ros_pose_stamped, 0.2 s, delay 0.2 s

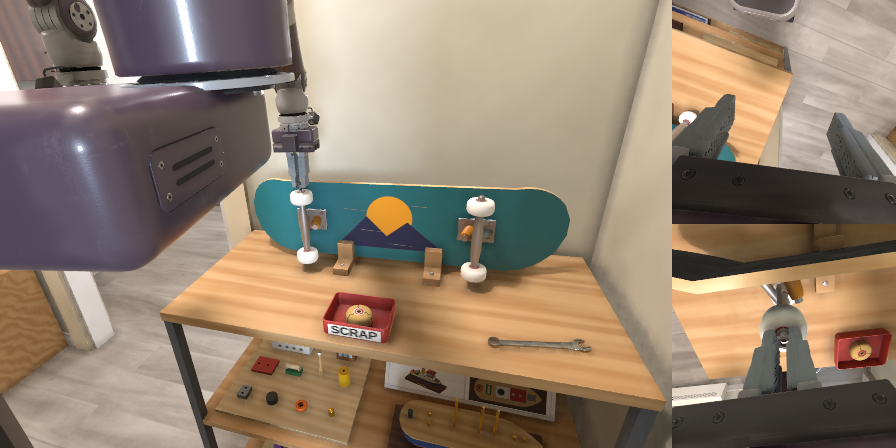R 570 -119 239, -1 0 -100, -12 -99 0, 12. L 328 150 351, 0 0 -100, 0 100 0, 94. Base. Camera -231 -328 495, 90 15 -41, 13 -99 -6
right_pose: {position: {x: 0.5705, y: -0.1193, z: 0.2391}, orientation: {x: 0.998, y: -0.059, z: -0.006, w: 0.001}}
right_gripper: {position: 0.0121}
left_pose: {position: {x: 0.3281, y: 0.1499, z: 0.3507}, orientation: {x: 0.000, y: -1.000, z: 0.000, w: 0.001}}
left_gripper: {position: 0.0940}
base: {forward: 0.0000, left: 0.0000, turn_left: 0.000}

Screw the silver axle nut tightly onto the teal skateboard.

right_pose: {position: {x: 0.5707, y: -0.1186, z: 0.2312}, orientation: {x: 0.998, y: -0.059, z: -0.005, w: 0.001}}
right_gripper: {position: 0.0024}
left_pose: {position: {x: 0.3279, y: 0.1499, z: 0.3507}, orientation: {x: 0.000, y: -1.000, z: -0.001, w: 0.001}}
base: {forward: 0.0000, left: -0.0001, turn_left: 0.000}
